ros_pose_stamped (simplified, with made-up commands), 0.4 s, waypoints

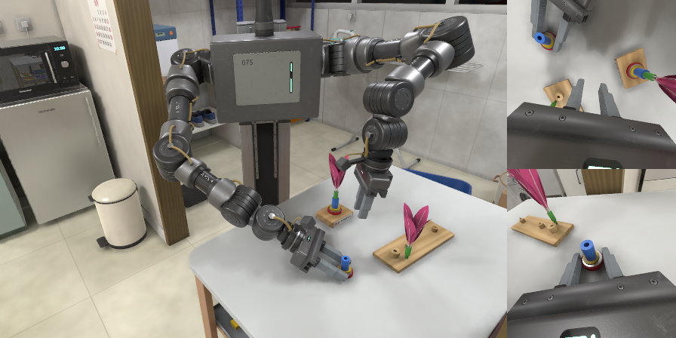R 658 127 795, 38 82 -42, 91 -42 0, 39. L 548 196 881, 0 -14 -99, -100 6 -1, 28. Base. Camera 1233 -89 1396, -88 2 -48, 5 100 -4
right_pose: {position: {x: 0.6582, y: 0.1273, z: 0.7946}, orientation: {x: -0.710, y: -0.453, z: -0.453, w: 0.291}}
right_gripper: {position: 0.0386}
left_pose: {position: {x: 0.5481, y: 0.1959, z: 0.8813}, orientation: {x: 0.684, y: -0.726, z: 0.053, w: 0.050}}
left_gripper: {position: 0.0281}
base: {forward: 0.0000, left: 0.0000, turn_left: 0.000}

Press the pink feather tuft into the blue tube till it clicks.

right_pose: {position: {x: 0.6581, y: 0.1281, z: 0.7948}, orientation: {x: -0.711, y: -0.454, z: -0.453, w: 0.290}}
right_gripper: {position: 0.0325}
left_pose: {position: {x: 0.5346, y: 0.2541, z: 0.8804}, orientation: {x: 0.722, y: -0.644, z: 0.187, w: 0.173}}
